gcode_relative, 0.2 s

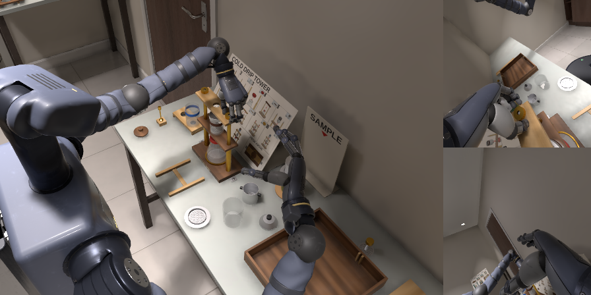R 469 -98 570, -24 97 -5, 87 24 43, 96, tips 15 -12 123, 21 106 124, 4 106 125, -13 107 122, -28 104 102. L 623 286 304, 0 0 -100, 3 100 0, 34, tips 20 -21 124, 24 -70 125, 5 -71 125, -10 -42 58, -22 -41 53. Base. Camera 71 -591 1251, 35 59 -73, 86 -51 0

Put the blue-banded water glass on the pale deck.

T2 G91 G1 X0.0 Y0.0 Z0.0 A0.0 B0.0 C0.0 S37.9
T2 M100 (thumb) 0.2 -2.0 0.5
T2 M100 (index) 0.0 -1.3 -0.2
T2 M100 (ring) 0.1 2.3 0.3
T2 M100 (little) 0.1 1.2 0.6
